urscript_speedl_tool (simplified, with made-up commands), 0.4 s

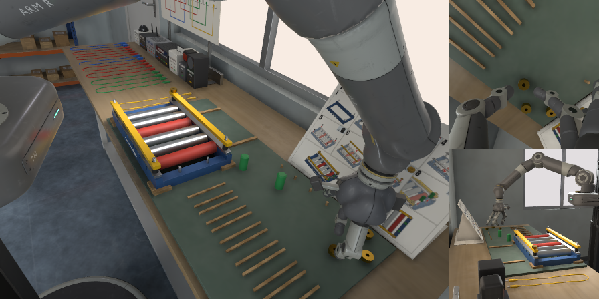R 292 476 360, 0 100 0, 28 0 96, 38, tips 0 -32 176, 30 124 157, 0 29 178, -30 123 159. Base. Camera 1363, 5 58 81, 100 -8 0

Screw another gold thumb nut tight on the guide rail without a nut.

speedl(in_tool([0.001, 0.001, 0.064, 0.00, 0.00, 0.00]), a=5)
rq_move(191)
set_thumb([0.000, 0.000, 0.000])
set_index([0.000, 0.000, 0.000])
set_middle([0.000, 0.000, 0.000])
set_ring([0.000, 0.000, 0.000])
set_base([0.000, 0.000, 0.000])
